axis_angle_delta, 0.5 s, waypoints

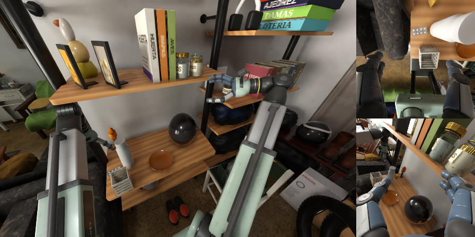R 433 -386 540, 68 70 -20, 70 -55 45, 104, tips 0 -61 145, 12 60 147, -12 60 147. L 562 170 255, 0 0 -100, 0 -100 0, 126, tips 0 75 145, 12 -74 147, -12 -74 147. Camera 39 -38 735, 74 -35 -57, -43 -90 0

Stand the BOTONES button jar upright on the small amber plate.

right position: 7.9 -8.0 8.6; rotation: 0.83 0.51 -0.21 27.2; gripper: 10.4; thumb: 0.0 0.0 0.0; index: 0.0 0.0 0.0; middle: 0.0 0.0 0.0
left position: 0.0 0.0 0.0
